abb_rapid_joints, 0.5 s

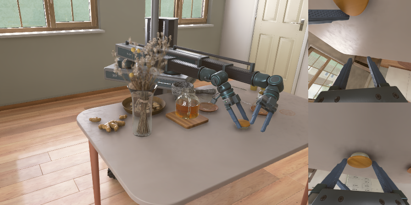R joints -63 173 209 8 -53 -13, 447 668 22, 18 59 -79, -96 29 0, 80. L joints 62 150 139 55 -78 -43, 565 733 78, 81 -20 -56, -16 84 -53, 46. Torso joints 473. Camera 1654 698 584, -86 -35 -38, -38 92 2
T_ROB_R: MoveAbsJ [-63.0,173.0,208.7,7.9,-52.9,-13.1], vmax, fine, tool0;
T_ROB_R: g_MoveTo 80.0;
T_ROB_L: MoveAbsJ [62.1,149.9,139.3,55.4,-78.3,-42.9], vmax, fine, tool0;
T_ROB_L: g_MoveTo 46.0;
Set_torso [472.9];

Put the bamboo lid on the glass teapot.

T_ROB_R: MoveAbsJ [-63.0,173.1,208.7,7.9,-53.1,-13.1], vmax, fine, tool0;
T_ROB_R: g_MoveTo 61.5;
